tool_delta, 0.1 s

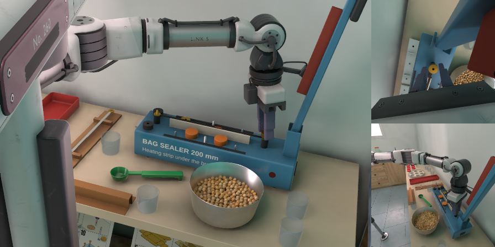R 217 596 966, 14 99 -4, 20 -7 -98, 29. Base. Camera 710, 3 52 85, 100 -7 0

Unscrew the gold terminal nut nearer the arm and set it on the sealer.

R500500500500500554500 B500500500
